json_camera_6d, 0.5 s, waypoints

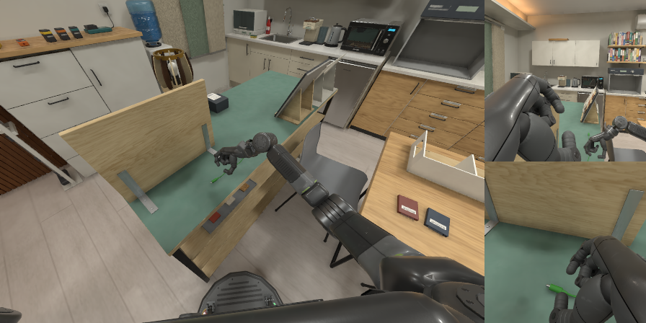R -87 35 665, -43 82 38, -70 -57 43, 15, tips 17 26 107, 17 68 108, 6 44 74, -10 40 66, -22 39 60. L -418 17 193, 81 10 57, -6 99 -8, 15, tips 17 -26 106, 17 -68 108, 6 -43 74, -10 -40 66, -22 -39 59. Base. Head -6 47. Camera 605, 0 -68 -73
{"right": {"position": [-0.087, 0.035, 0.665], "rotation": [-0.567, 0.086, -0.819, -0.702, -0.571, 0.426], "gripper": 0.015, "thumb": [0.017, 0.026, 0.107], "index": [0.017, 0.068, 0.108], "middle": [0.006, 0.044, 0.074], "ring": [-0.010, 0.040, 0.066], "little": [-0.022, 0.039, 0.060]}, "left": {"position": [-0.418, 0.017, 0.193], "rotation": [0.577, -0.031, -0.816, -0.062, 0.995, -0.081], "gripper": 0.015, "thumb": [0.017, -0.026, 0.106], "index": [0.017, -0.068, 0.108], "middle": [0.006, -0.043, 0.074], "ring": [-0.010, -0.040, 0.066], "little": [-0.022, -0.039, 0.059]}, "base": [0.000, 0.000, 0.000], "head": [-0.098, 0.820]}

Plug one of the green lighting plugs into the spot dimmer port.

{"right": {"position": [-0.117, 0.066, 0.716], "rotation": [-0.562, 0.142, -0.815, -0.759, -0.480, 0.440], "gripper": 0.015, "thumb": [0.017, 0.026, 0.107], "index": [0.017, 0.069, 0.107], "middle": [0.006, 0.044, 0.073], "ring": [-0.010, 0.040, 0.066], "little": [-0.021, 0.039, 0.060]}, "left": {"position": [-0.418, 0.017, 0.194], "rotation": [0.577, -0.029, -0.816, -0.063, 0.995, -0.080], "gripper": 0.015, "thumb": [0.017, -0.025, 0.107], "index": [0.017, -0.068, 0.108], "middle": [0.007, -0.043, 0.074], "ring": [-0.010, -0.040, 0.066], "little": [-0.021, -0.040, 0.059]}, "base": [0.000, 0.000, 0.000], "head": [-0.098, 0.820]}
